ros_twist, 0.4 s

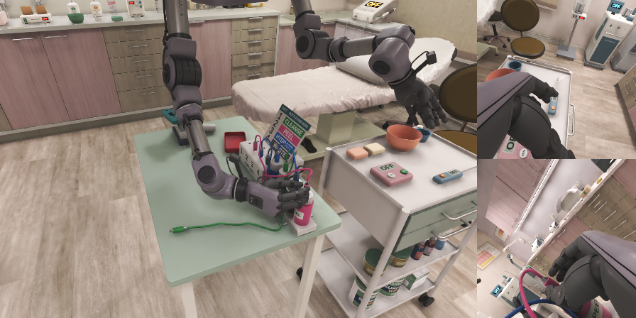R 581 -196 142, 29 96 -2, 96 -29 4, 14, tips 15 34 123, 22 62 126, 5 62 126, -12 43 56, -28 40 51. L 695 177 262, 70 -7 -71, 15 -96 25, 96, tips 15 12 123, 26 -105 124, 5 -106 125, -16 -106 122, -40 -102 103. Base. Camera 947 -662 623, -67 49 -57, 59 81 0

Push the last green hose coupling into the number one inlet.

right_twist: {linear: {x: -0.072, y: -0.139, z: 0.007}, angular: {x: -0.55, y: 0.21, z: -0.04}}
right_gripper: {position: 0.026}
right_thumb: {thumb_x: 0.000, thumb_y: -0.010, thumb_z: 0.002}
right_index: {index_x: 0.000, index_y: 0.004, index_z: 0.000}
right_middle: {middle_x: 0.000, middle_y: 0.004, middle_z: 0.000}
right_ring: {ring_x: 0.000, ring_y: -0.004, ring_z: 0.019}
right_little: {little_x: 0.000, little_y: -0.004, little_z: 0.015}
left_twist: {linear: {x: 0.000, y: 0.000, z: 0.000}, angular: {x: 0.00, y: 0.00, z: 0.00}}
left_gripper: {position: 0.096}
left_thumb: {thumb_x: 0.000, thumb_y: 0.000, thumb_z: 0.000}
left_index: {index_x: 0.000, index_y: 0.000, index_z: 0.000}
left_middle: {middle_x: 0.000, middle_y: 0.000, middle_z: 0.000}
left_ring: {ring_x: 0.000, ring_y: 0.000, ring_z: 0.000}
left_little: {little_x: 0.000, little_y: 0.000, little_z: 0.000}
cmd_vel: {linear: {x: 0.000, y: 0.000}, angular: {z: 0.000}}
